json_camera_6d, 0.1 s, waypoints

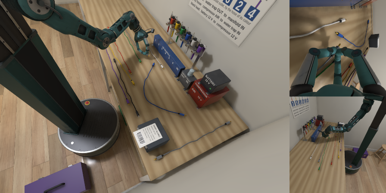R 13 -313 940, 35 91 23, -44 37 -82, 0, tips 0 -10 148, 0 0 144, -10 6 150. Base. Camera 1432, 9 -54 -84
{"arm": {"position": [0.013, -0.313, 0.940], "rotation": [0.825, -0.187, -0.533, -0.442, 0.373, -0.816], "gripper": 0.000, "thumb": [0.000, -0.010, 0.148], "index": [0.000, 0.000, 0.144], "middle": [-0.010, 0.006, 0.150]}, "base": [0.000, 0.000, 0.000]}

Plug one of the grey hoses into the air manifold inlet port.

{"arm": {"position": [0.046, -0.286, 0.896], "rotation": [0.928, -0.275, -0.250, -0.145, 0.350, -0.926], "gripper": 0.036, "thumb": [0.000, 0.019, 0.127], "index": [-0.027, -0.015, 0.115], "middle": [0.027, -0.015, 0.111]}, "base": [0.000, 0.000, 0.000]}
